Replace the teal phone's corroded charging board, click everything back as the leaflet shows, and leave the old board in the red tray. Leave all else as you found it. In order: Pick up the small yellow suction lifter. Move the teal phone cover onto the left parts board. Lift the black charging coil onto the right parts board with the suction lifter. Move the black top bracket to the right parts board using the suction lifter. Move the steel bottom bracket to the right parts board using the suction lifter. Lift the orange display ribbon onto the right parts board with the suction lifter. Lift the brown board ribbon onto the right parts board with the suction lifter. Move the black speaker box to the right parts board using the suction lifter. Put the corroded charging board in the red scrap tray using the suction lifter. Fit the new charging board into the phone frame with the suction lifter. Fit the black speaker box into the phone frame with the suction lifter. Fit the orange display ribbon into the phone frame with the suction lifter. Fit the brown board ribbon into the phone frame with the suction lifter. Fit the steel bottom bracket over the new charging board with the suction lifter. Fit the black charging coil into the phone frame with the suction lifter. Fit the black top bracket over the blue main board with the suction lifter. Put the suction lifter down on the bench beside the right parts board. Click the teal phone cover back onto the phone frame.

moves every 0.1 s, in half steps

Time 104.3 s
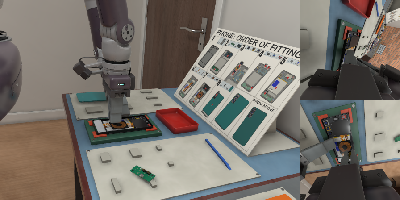C522 R485577401500600500535500406010e464457380 L492579416537560429527420447000e449480449

R500510500 L503504501
R502520499500498500500 L504508500
R502518499 L504510498
R500510500 L502510499
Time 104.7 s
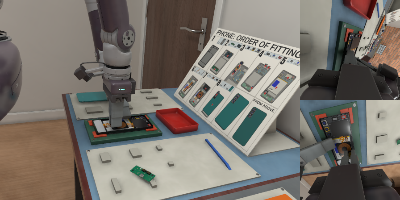C522 R486581402500600500537500407010e466460381 L493580416537559428527420447000e450482450

R497504499
L499506498
hold
hold
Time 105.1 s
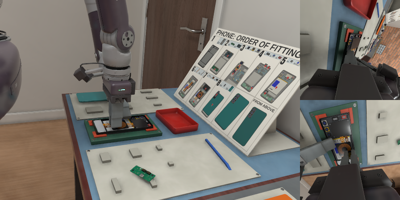C522 R486581402500600500537500407010e466460381 L493581416537559428526419447000e450482450

R499496498
R499490498
R504480489
R506474481
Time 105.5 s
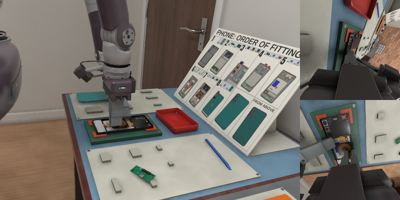C522 R486579401500600500537500407010e465458380 L493581416537559428526419447000e450482450

R503482485
R501494493
hold
hold
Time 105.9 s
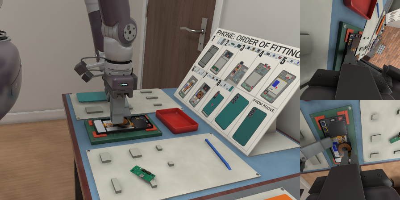C522 R487576399500600500537500407010e465456378 L493581416537559428526419447000e450482450

R516496483
R539494467
R563496461
R583500465
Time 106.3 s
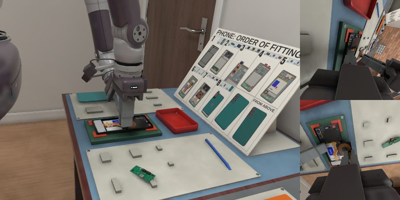C522 R495576393499600500537501407010e470457374 L493581416537559428526419447000e450482450

R593508471
R594514477
R586520483
R571526486
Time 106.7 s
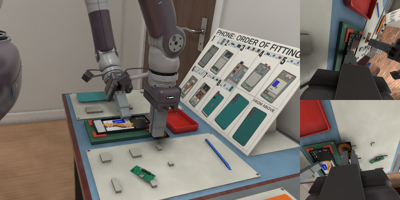C522 R515579388499600500537501407010e481464370 L493581416537559428526419447000e450482450

R547526492
R523524497
R508518498
R500512500499500498500
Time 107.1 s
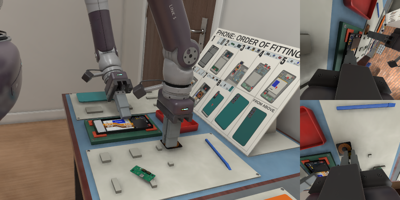C522 R521584387500600500537500407010e486470370 L493581416537559428526419447000e450482450

R498504501488500495500
R497502504476500492500
R496502504470500490500
R497502504471500488500
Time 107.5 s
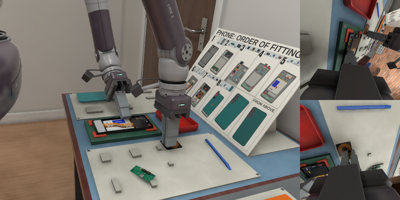C522 R521584388504599489537488408010e484471375 L493581416537559428526419447000e450482450

R498504501482498491500
hold
hold
R499492498
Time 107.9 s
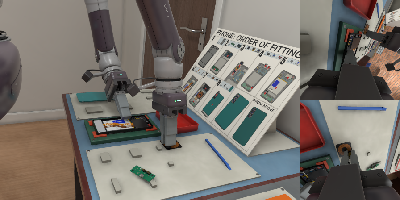C522 R521584388509597478536477410010e482472378 L493581416537559428526419447000e450482450

R498480501
R489468510503502501500
R474460524509502504500
R455462548514500506500
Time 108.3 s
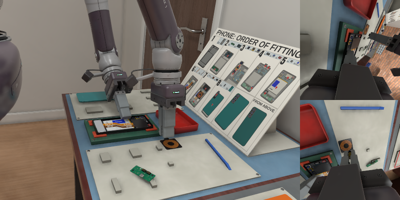C522 R519578391508598481536480409010e479467377 L493581416537559428526419447000e450482450

R440472567517500507500
R435490571518500509500
R441508561519500511500
R463520541517500507500
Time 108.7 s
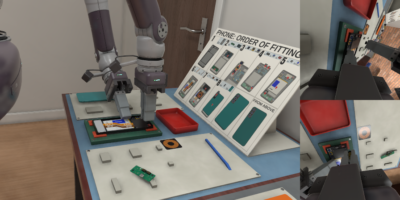C522 R506576405503600493537493407010e473463381 L493581416537559428526419447000e450482450

R480526519514500506500
R492522506
R496518502
hold
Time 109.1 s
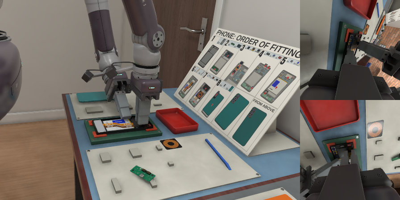C522 R503581408500600500537500407010e474466382 L493581416537559428526419447000e450482450

hold
R499496498
R499488498
R504480489
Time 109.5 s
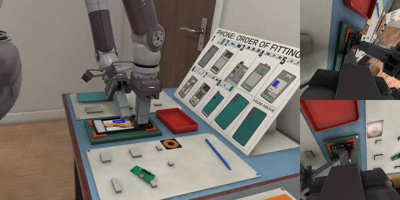C522 R503580408500600500537500407010e473465382 L493581416537559428526419447000e450482450

R508476480
R505482484
R499492494500500500500
R499498498
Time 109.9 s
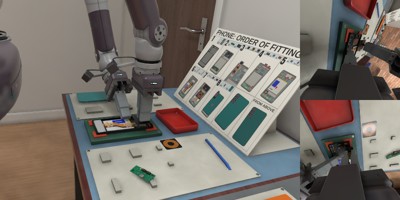C522 R504576405500600500537500407010e473462379 L493581416537559428526419447000e450482450

hold
hold
hold
R517496480
R537494463
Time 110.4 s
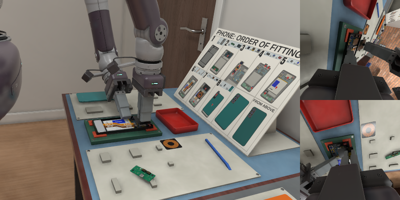C522 R506576403500600500537500407010e474462378 L493581416537559428526419447000e450482450

R561496453
R582502449
R593508453
R594514459499498498500
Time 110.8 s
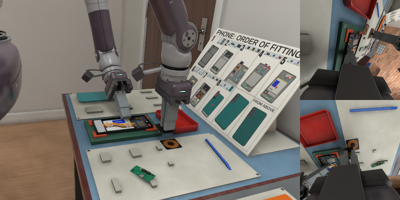C522 R523576393499600501537501407010e483466371 L493581416537559428526419447000e450482450

R583522465
R570526471
R547526483
R525524492
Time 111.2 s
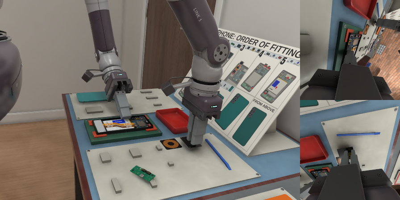C522 R538582387499600500538501407010e492476368 L493581416537559428526419447000e450482450

R510518497
R500514500496500497500
R496506502487500493500
R496502504478500491500
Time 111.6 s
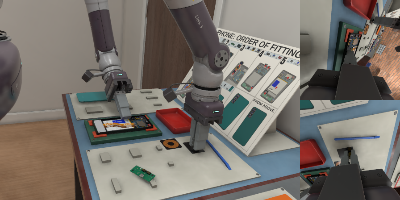C522 R539584387502600496538496407010e492479369 L493581416537559428526419447000e450482450

R496502504472500489500
R497502504471500488500
R498504501480500492500
hold
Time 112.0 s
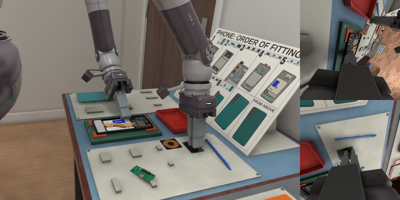C522 R539584387509597478536476410010e490481376 L493581416537559428526419447000e450482450

hold
R499492498
R496482500
R481472503
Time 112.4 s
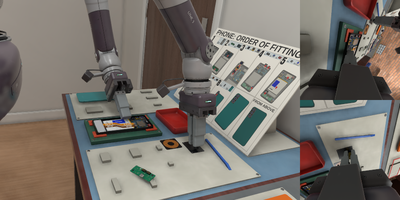C522 R539583388509597478536476410010e489479376 L493581416537559428526419447000e450482450

R463470507503500501500
R437472514506500504500
R415476518507500505500
R405480521507500505500
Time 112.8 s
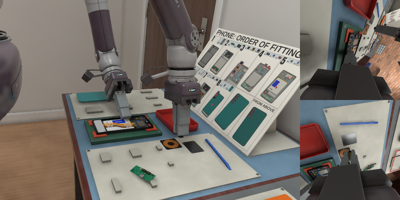C522 R526577390508598481537480409010e482469376 L493581416537559428526419447000e450482450

R402486523510502506500
R403490525510502506500
R403492525510500506500
R403496525510500506500
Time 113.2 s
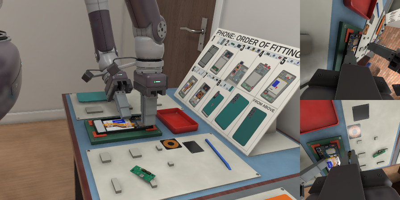C522 R505574396506599488537487408010e471460378 L493581416537559428526419447000e450482450

R404500526510502506500
R403502529510500506500
R405506530510500506500
R415512532510502506500
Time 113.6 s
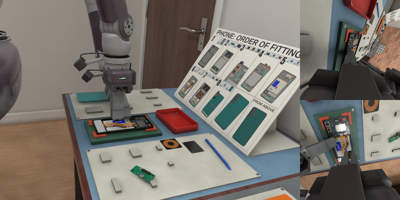C522 R484575402503600495537494407010e461456381 L493581416537559428526419447000e450482450

R429518532510500506500
R452518524
R472516516505500502500
R489516510
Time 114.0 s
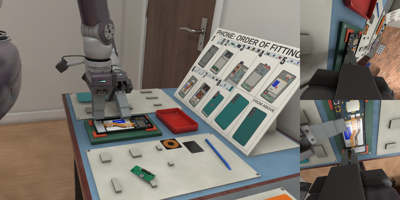C522 R474579407501600499537499407010e457458385 L493581416537559428526419447000e450482450

R497516504
hold
hold
R499496498
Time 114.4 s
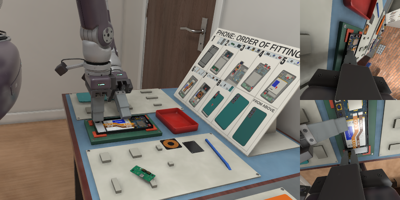C522 R473581408500600500537500407010e457459386 L493581416537559428526419447000e450482450

R499488498
R499478498
R499476498
R500482500
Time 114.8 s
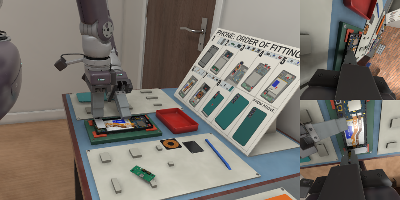C522 R473578408500600500537500407010e456456384 L493581416537559428526419447000e450482450

hold
hold
hold
R508498480
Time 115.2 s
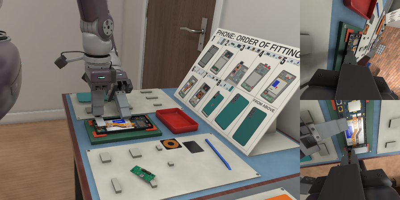C522 R473576408500600500537500407010e456456383 L493581416537559428526419447000e450482450

R519494459
R531496442
R542502432
R547506429
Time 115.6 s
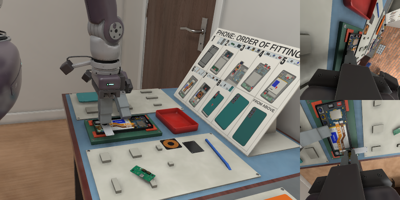C522 R481576395500600501537501407010e461454377 L493581416537559428526419447000e450482450

R545514430497500499500e544504471 Le500502496
R540522437
R535528449
R522528469499498498500
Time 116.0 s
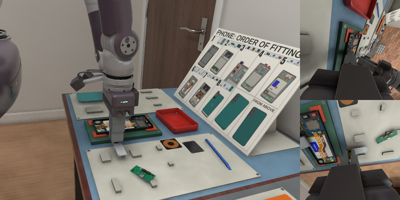C522 R489581383499600501537501407010e470457371 L493581416537559428526419447000e450482450

R511522486
R502518495
R501512497500500500500
R500506496509500504500
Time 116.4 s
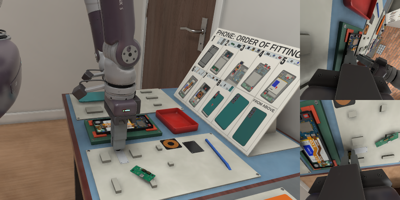C522 R489585382499600501538502407010e473460371 L493581416537559428526419447000e450482450

R501502493520500508500
R501502493525500510500
R500502496529500512500
R501502497522500509500
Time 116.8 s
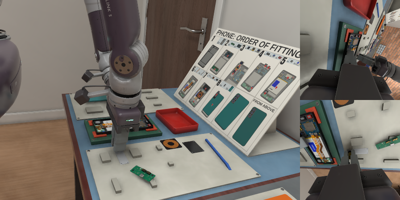C522 R490584381492598518537520409010e471463361 L493581416537559428526419447000e450482450

hold
hold
R500500500500500500500
R500492500
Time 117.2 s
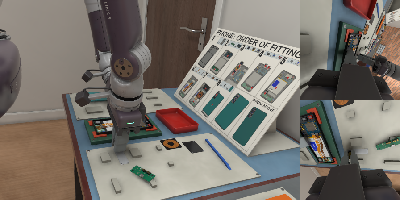C522 R490584381491597523537524410010e471464358 L493581416537559428526419447000e450482450

R498482501
R493468513495500498500
R490462530491500496500
R482466556487500496500
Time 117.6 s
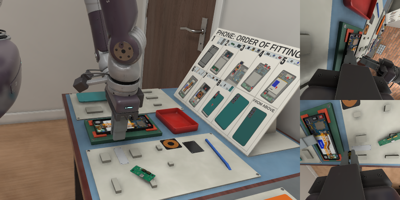C522 R488578386493598517537519409010e468458361 L493581416537559428526419447000e450482450

R474472581484500495500
R471484589483500493500
R474498585486502494500
R478510563488502495500
